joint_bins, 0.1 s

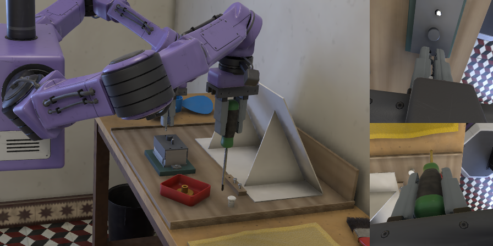R joints 132 58 67 109 -26 -117 -14, 453 -247 1074, 0 1 -100, -98 -20 0, 30. L joints 124 50 57 120 -48 -81 -3, 431 153 942, 1 -13 -99, -100 -6 0, 8. Torso joints 710. Base. Camera 29 -1315 1486, 28 90 -34, 96 -27 7

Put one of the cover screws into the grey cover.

128 128 128 128 128 128 128 0 126 128 127 127 128 129 126 19 128 128 128 128
